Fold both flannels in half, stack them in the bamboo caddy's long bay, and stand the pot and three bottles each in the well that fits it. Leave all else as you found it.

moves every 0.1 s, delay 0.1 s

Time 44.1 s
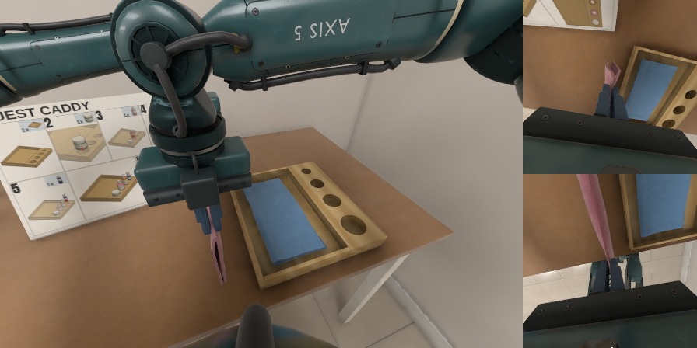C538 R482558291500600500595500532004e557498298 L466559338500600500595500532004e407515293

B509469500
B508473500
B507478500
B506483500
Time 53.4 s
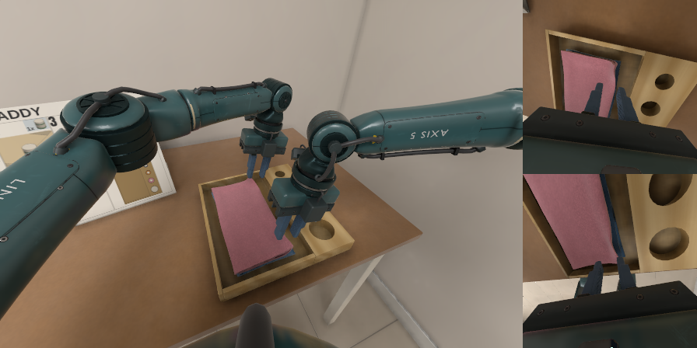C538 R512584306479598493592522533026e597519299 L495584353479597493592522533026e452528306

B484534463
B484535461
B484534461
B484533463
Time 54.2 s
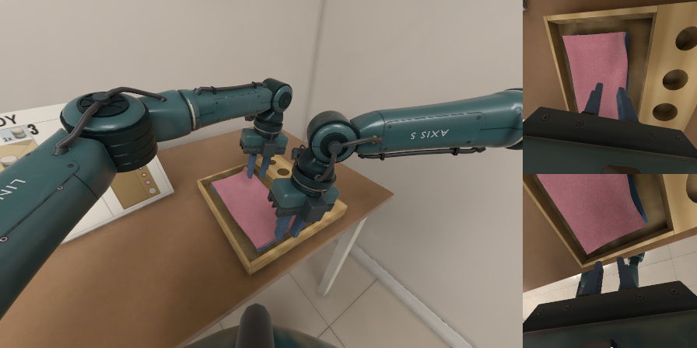C538 R512584306479598493592522533026e598519299 L495584353479598493592522533026e452528306

B497506493
hold
R501501500
hold
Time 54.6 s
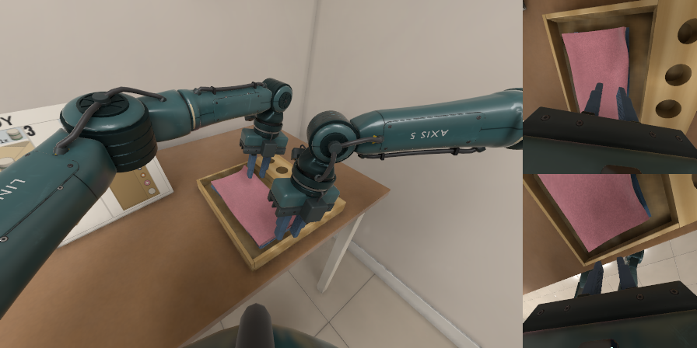C538 R512584306479598493592522533026e597519297 L495584353479598493592522533026e452528306

hold
hold
R509496500 L491499496501500500510
R520492500 L480498492502500500520
R531488501 L468497488502500500500
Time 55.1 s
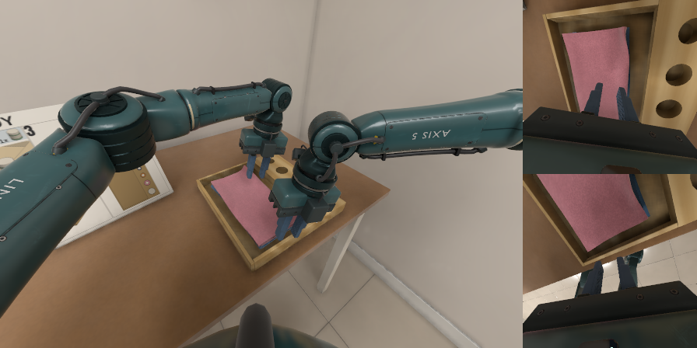C538 R513583306479598493592522533026e598519297 L494584353479598493592522533031e449527306

R539485501 L460497484503500500517
R546482501500502499500 L453496481503500500500e442488490
R549480500500504498500 L451495479503501500512e443488485
R552481498500506496500 L449495478503501500500e444491481
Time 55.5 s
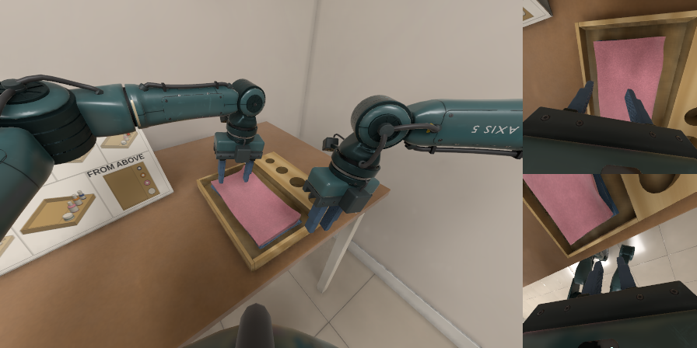C538 R529577307479598494592522531026e612521286 L478583346479598498592520534057e428523304

R553482497500509495500 L448496479504500500511e446494477
R553482496500513493500 L447496479504500501500e448496473
R553482495500514492500 L448496479503500501511e451499470
R553482495500515492500 L448495479503500500500e453501466
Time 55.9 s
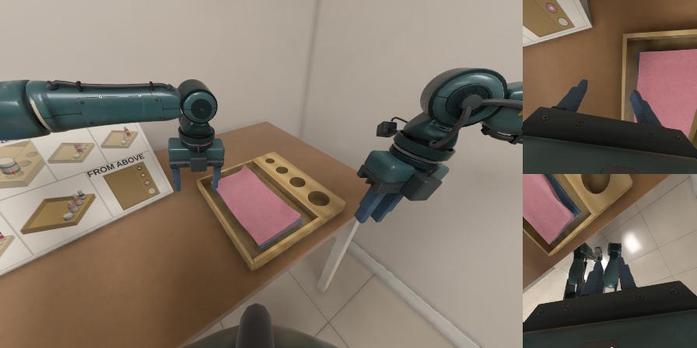C538 R551569306484599497597516519026e625524270 L456581337479598504592518534077e405520294

R553483495500515493500 L449495479503500500500e456503463
R551483495500515493500 L449494480504500501500e459505460
R547484495500514493500 L448493480504500501500e461508456
R537488496500511494500 L449490480504500501500e465510454
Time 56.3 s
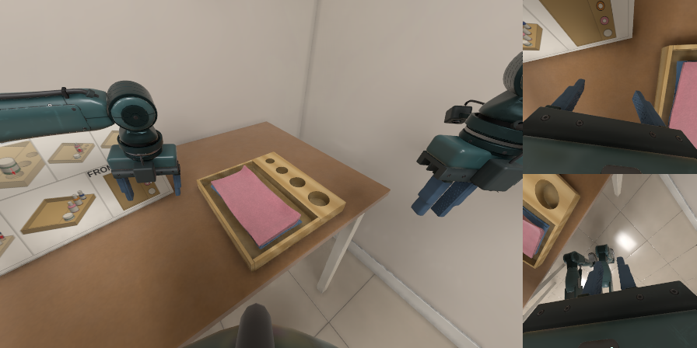C538 R574562304493600500600507498026e631529256 L434578328479597510592516535087e385522278

R526491498500507495500 L449489481504500501500e469513452
R514495499500504497500 L449488481504500500500e473516450
R505498500 L449488481504500500500
L449487481504500501500
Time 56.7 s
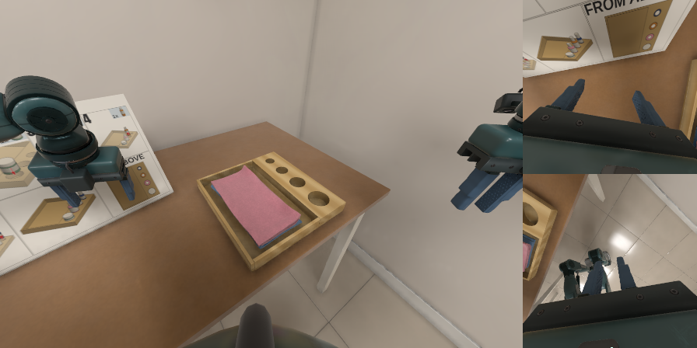C538 R585558303499600500599501487026e633531251 L413574319479596516592514535087e372527257

L449487481504500501500
L449488481504500500500
L449488481504500501500
L449487481504500501500
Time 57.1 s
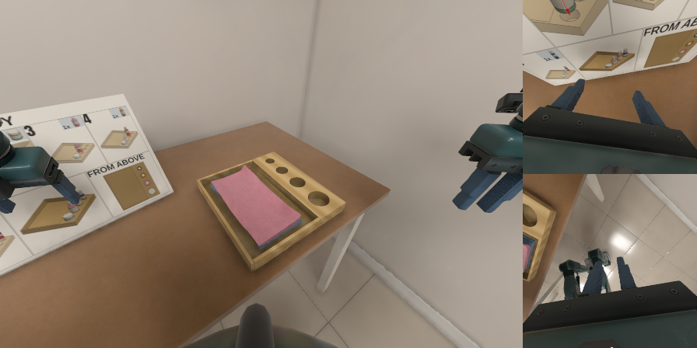C538 R585558303500600500599500486026e633531251 L394569312479595522593512536087e366538236

L449487482504500501500
L449487482505500500500e503522474
L449488481505500500500
L450488481504501501500
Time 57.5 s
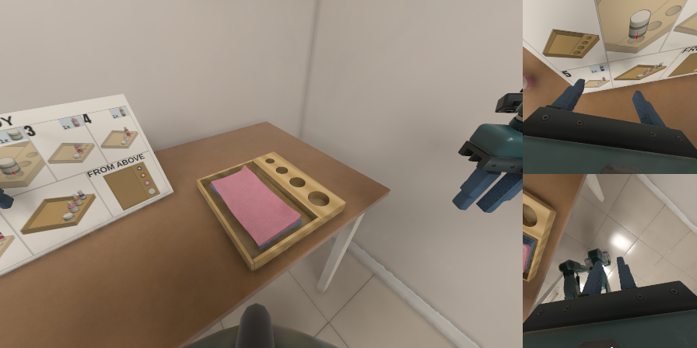C538 R585558303500600500599500486026e633531251 L372564304478594528593511536087e366547222

L450488481504501501500
L449487482504500501500
L449487482504500501500e502507494
L450488482505500501500e501505498
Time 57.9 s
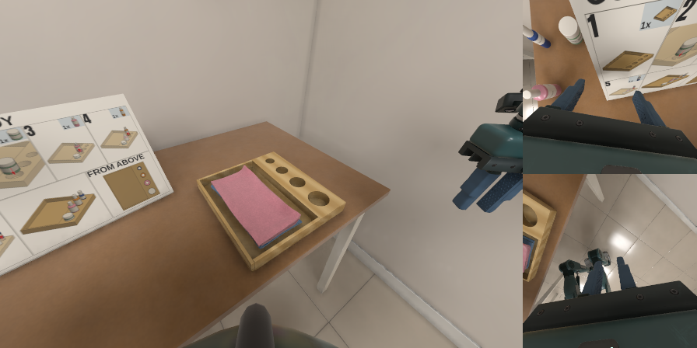C538 R585558303500600500599500486026e633531251 L348557294479591535593508536087e368552215

L451490484505500500500e500502501
L454496492505500500500
L458503502505500501500
L464514515506500501500
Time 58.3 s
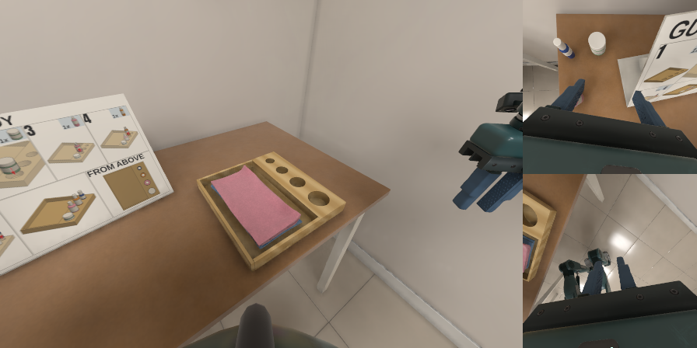C538 R585557303500600500599500486026e633531251 L327554288479588542593505536087e368553215

L469523526506500501500
L473530533506500501500
L475533537507500501500
L477532537507500501500
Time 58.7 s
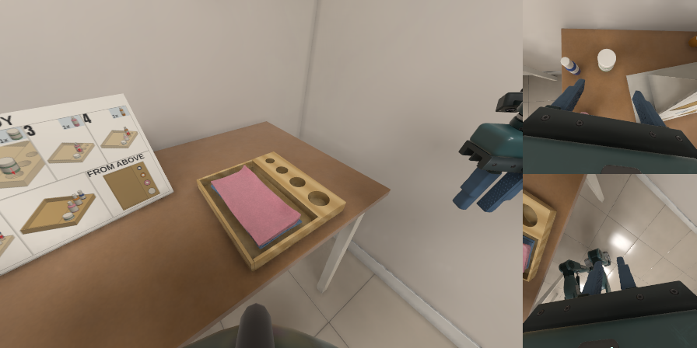C538 R585557303500600500599500486026e633531251 L313562296479585549593502536087e367551218

L479529534506500501500
L483523528505500501500
L488516520504500501500
L494508511
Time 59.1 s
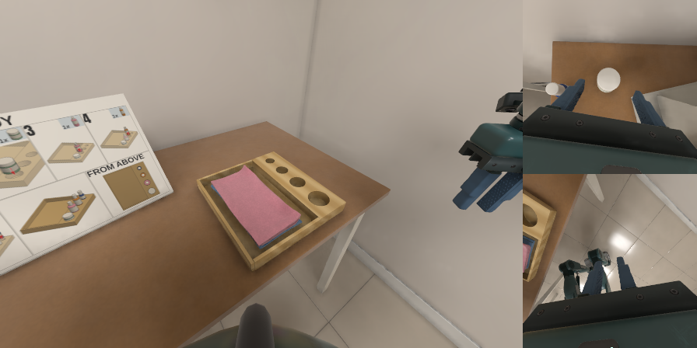C538 R585557303500600500599500486026e633531251 L304575309479580556593500536087e366546225

hold
hold
hold
hold
hold
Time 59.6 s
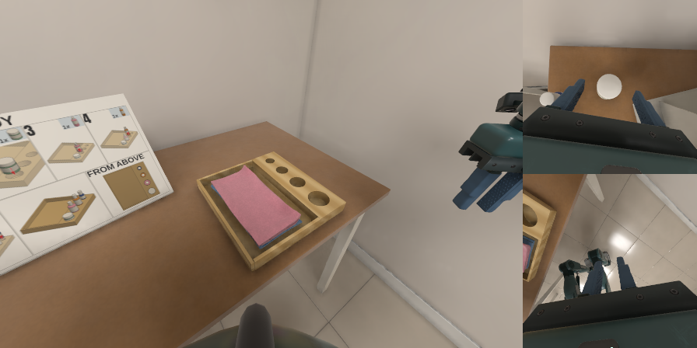C538 R585558303500600500599500486026e633531251 L302577312478579557593500536087e366544227

L499508503500500500497
L498517507500500500494
L497524510
L496526511
